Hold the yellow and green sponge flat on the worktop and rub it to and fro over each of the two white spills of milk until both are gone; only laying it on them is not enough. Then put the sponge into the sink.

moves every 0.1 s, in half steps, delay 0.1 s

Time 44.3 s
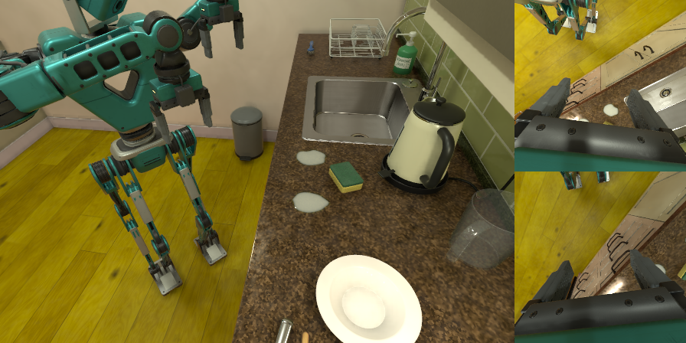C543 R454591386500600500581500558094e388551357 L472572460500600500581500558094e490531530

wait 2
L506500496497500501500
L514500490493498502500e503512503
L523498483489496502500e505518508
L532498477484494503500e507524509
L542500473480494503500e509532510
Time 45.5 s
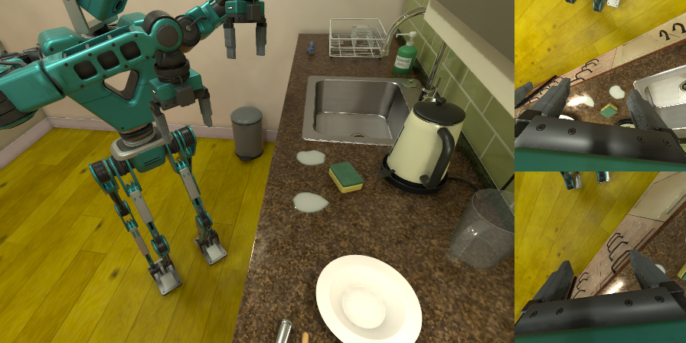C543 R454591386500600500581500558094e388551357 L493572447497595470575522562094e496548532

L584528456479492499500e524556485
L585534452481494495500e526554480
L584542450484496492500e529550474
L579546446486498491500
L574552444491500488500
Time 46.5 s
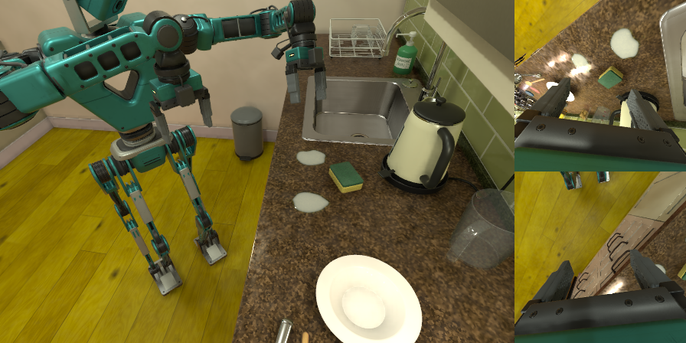C543 R454590386500600500581500558094e388551357 L533596419512586451579522558094e509571512

L533534455505508481500e514504462
L527528461505508481500e512502462
L523520466504508482500e509500469
L518516475505506487500e507498475
L511510481503504491500e504500482
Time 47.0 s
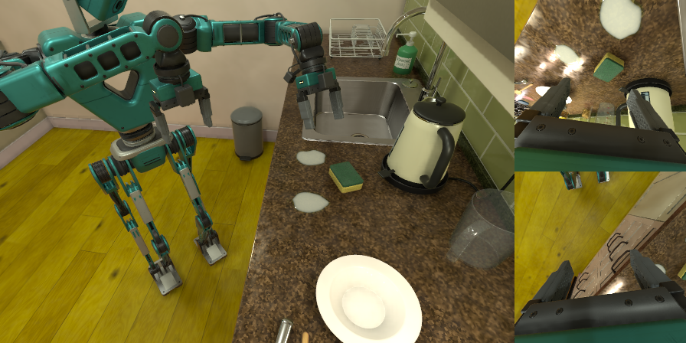C543 R454591386500600500581500558094e388551357 L541604408523586454585505552094e512572503

L506506489503502492500e502502488
L503504497e501498498
Le500500500
L500500500
L498500499
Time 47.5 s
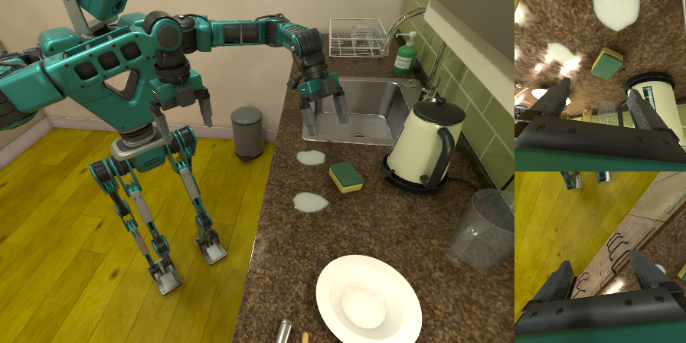C543 R454591386500600500581500558094e388551357 L542606406526585455586500551094e513572501

L500500500500500500494
L506512496498500499500
L512530490496502499500
L521552482494502498500
L530570477495500496500
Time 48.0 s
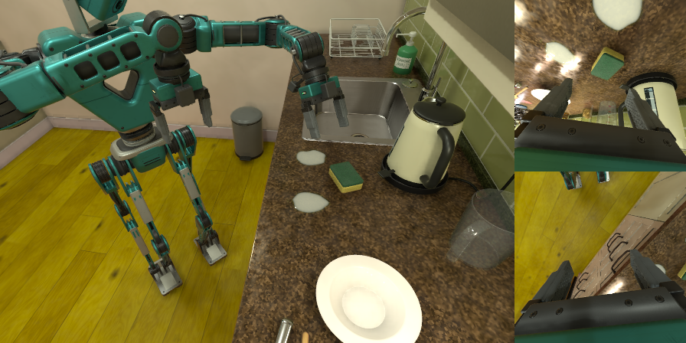C543 R454591386500600500581500558094e388551357 L544610404527584453586501550088e513574500

L527568478495502496500
L521552484495502496500
L512530491
L506512496
hold
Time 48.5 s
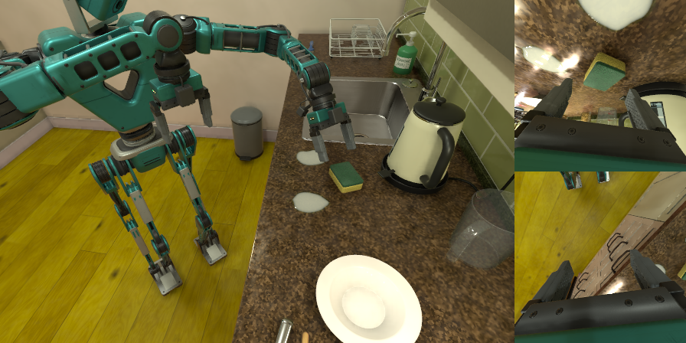C543 R454591386500600500581500558094e388551357 L550624399528582450587500549088e513578497

hold
L505512491
L512528483
L518544475
L520552469500502500500
